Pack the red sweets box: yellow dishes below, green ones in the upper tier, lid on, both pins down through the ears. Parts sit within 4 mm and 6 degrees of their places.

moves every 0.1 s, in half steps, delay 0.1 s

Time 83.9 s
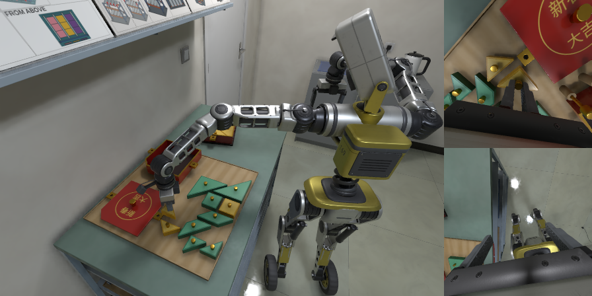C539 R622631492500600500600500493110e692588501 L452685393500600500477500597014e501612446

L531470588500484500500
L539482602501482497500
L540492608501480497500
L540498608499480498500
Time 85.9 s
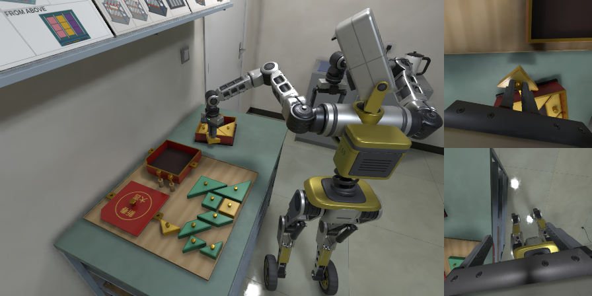C539 R622631492500600500600500493110e692588501 L492679505500600500420500561014e561599511

L537500607500480500500
L540500608500480500500
L541500607502480499500
L539500606502480499500
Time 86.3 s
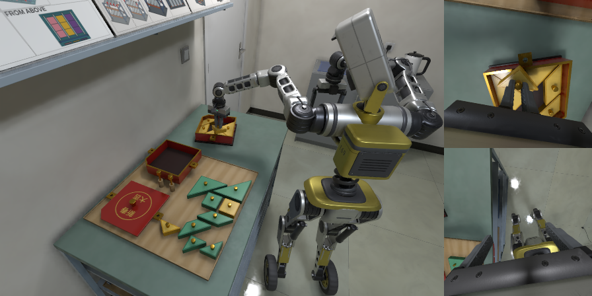C539 R622631492500600500600500493110e692588501 L500679528500600499412500548014e568603513

L539500606500480500500
L537498607500482500500
L535498599502482499500
L530500586503484501500
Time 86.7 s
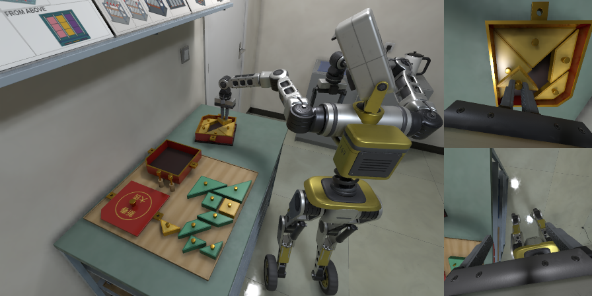C539 R622631492500600500600500493110e692588501 L509679550500600499407500536014e568609513

L521500561503488501500
L512500539502492499500
L505498518
hold
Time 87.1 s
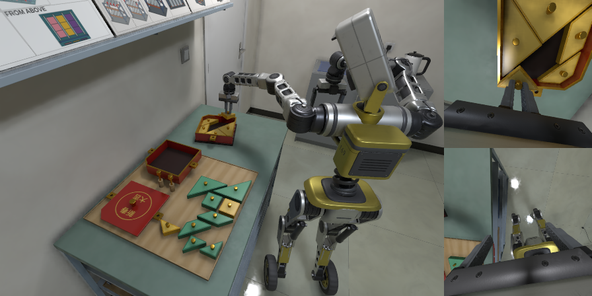C539 R622631492500600500600500493110e692588501 L513679562500600500404500528014e564612513

hold
L500500500
L498502501
L495506503496500502500
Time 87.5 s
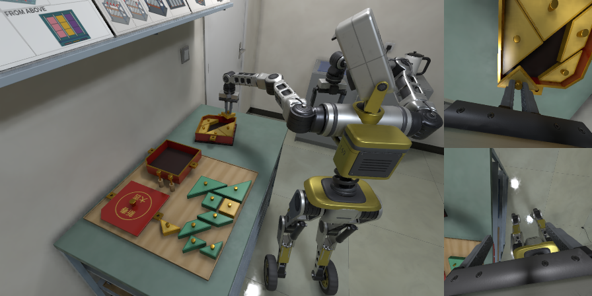C539 R622631492500600500600500493110e692588501 L513679562500600500404500528014e564612513

L490512503492500502500
L489514501
L493514499498500501500
L500518500
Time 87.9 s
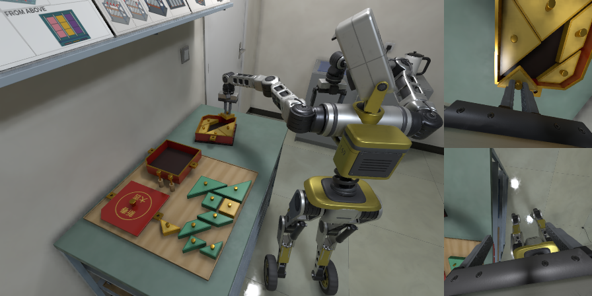C539 R621631492500600500600500493110e692588501 L511681563499600496404500528014e560615512

L503528501
L500536500
L498538501
L501534502
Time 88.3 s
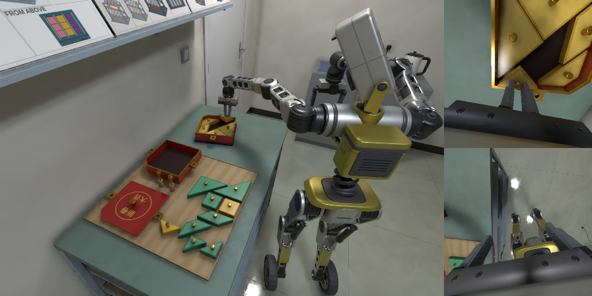C539 R622631492500600500600500493110e692588501 L511688563499600496404500528014e558619512

L504528503
L504522503
L505518504
hold
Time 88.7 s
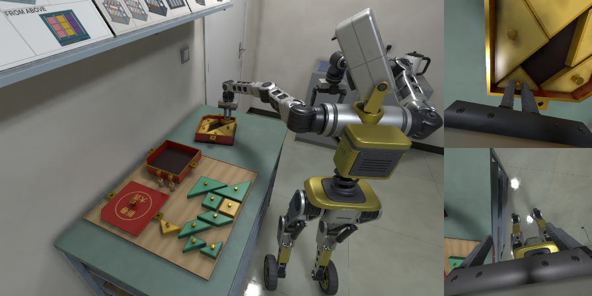C539 R622631492500600500600500493110e692588501 L512693563499600496404500528014e557622511

hold
hold
L501502502
hold
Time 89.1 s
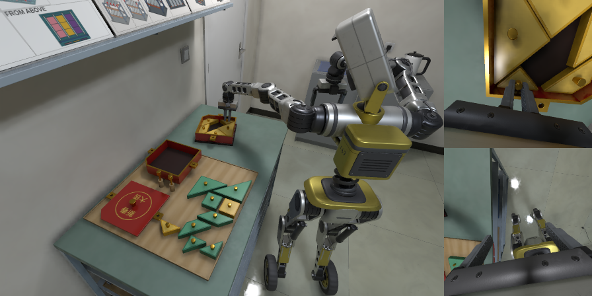C539 R622631492500600500600500493110e692588501 L512694563499600497404500528014e557622511

hold
hold
L500500500500500500500
hold
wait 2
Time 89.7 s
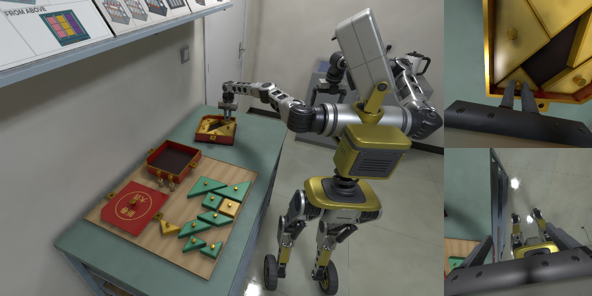C539 R622631492500600500600500493110e692588501 L512694563499600497404500528014e558622511

L500500500500500500510
L500500500500500500507
hold
hold
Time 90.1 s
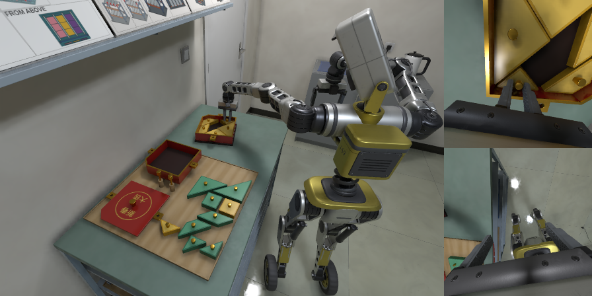C539 R622631492500600500600500493110e692588501 L512694563499600497404500528021e558622511

L501498502
L502484504
L505470504
L504456503
L501450497
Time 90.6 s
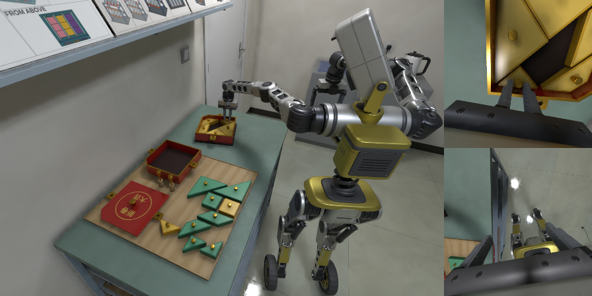C539 R621631492500600500600500493110e692588501 L512690563499600497404500528021e559619512

L489458479498504501500
L477472453498504501503
L466484428498506501500
L460490408496508500503
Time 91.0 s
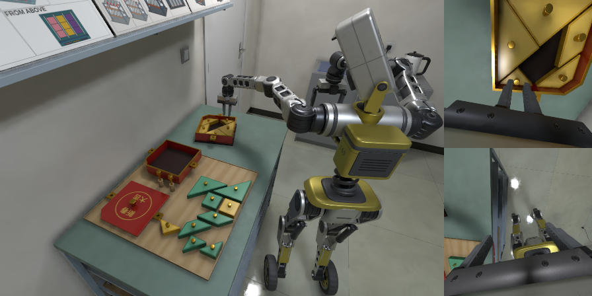C539 R622631492500600500600500493110e692588501 L509682557499600497405500530024e565612513

L457496398496510500500
L460500396498510501500
L465500396498510501500
L468500394496510502500
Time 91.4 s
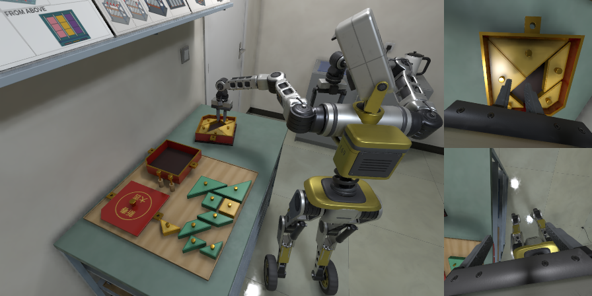C539 R622631492500600500600500493110e692588501 L500681535498600495407500537027e567608513

L471500391496510502500
L475500391496510502500e489480497
L479500393496508502500
L484500393496508500500
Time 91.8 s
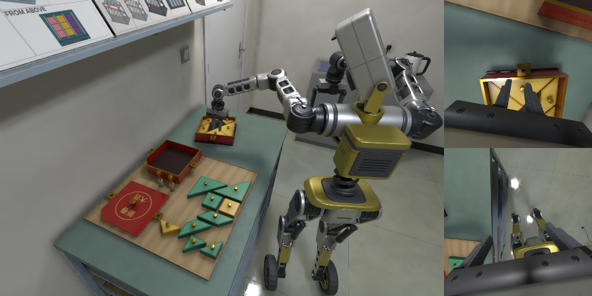C539 R622631492500600500600500493110e692588501 L494681512496600494410499544027e565604512

L485500392497510499500
L490500392498510501500
L493500393496510502500
L496500395496510502500
